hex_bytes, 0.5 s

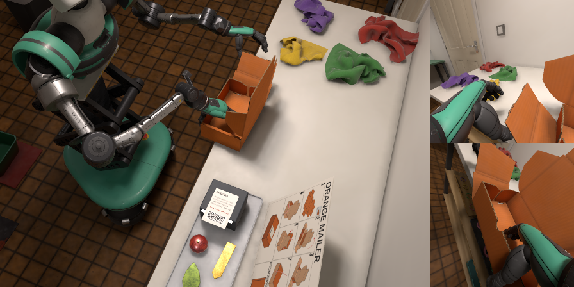R 5 1254 892, -2 100 -6, 97 4 24, 96, tips 16 -8 123, 21 106 124, 3 107 125, -12 107 122, -28 104 102. L 150 1172 1142, 42 79 -45, -89 26 -38, 76, tips 14 -1 124, 21 -92 125, 4 -92 125, -12 -92 122, -28 -94 107. Base. Camera 2073, 0 84 54, 100 0 0

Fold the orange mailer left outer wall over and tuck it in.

8017F97FE80080080000080080080080080080080C7FF7F9800800800800800800A1F90D84C59D89D48F3CA80C7F4801800800800800800800800800800800800800800800800
